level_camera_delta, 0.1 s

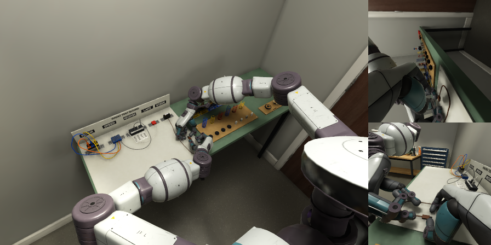R 67 946 696, 21 89 -40, -88 -1 -48, 8, tips 24 38 133, 26 79 135, 9 54 92. L 102 905 655, -50 49 71, -79 6 -60, 9, tips 22 -37 153, 23 -79 155, 9 -54 93. Base. Camera 1769, 4 76 65, 100 -5 0

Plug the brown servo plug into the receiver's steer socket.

R500503499500500500501t500500501m500500500 L500500500500500500499t500500500i500500500m500500500 B500500500
